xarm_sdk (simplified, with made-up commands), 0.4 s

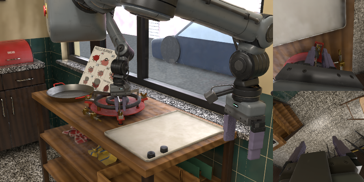R 336 -519 1117, 0 0 -100, 0 -100 0, 94. L 230 290 940, 0 0 -100, -99 10 0, 26. Base. Camera -124 -1126 1484, 28 91 -30, 95 -30 -1
right.set_servo_cartesian([336.4, -518.7, 1117.1, -180.0, 0.0, 0.0])
right.set_gripper_position(850)
left.set_servo_cartesian([229.7, 289.6, 940.4, 179.9, 0.0, -95.9])
left.set_gripper_position(236)
base.move(0.0, 0.0, 0.0)

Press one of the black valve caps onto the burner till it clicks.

right.set_servo_cartesian([336.6, -518.7, 1117.4, -180.0, 0.0, 0.0])
left.set_servo_cartesian([241.4, 251.2, 954.9, 180.0, 0.0, -70.1])
left.set_gripper_position(453)
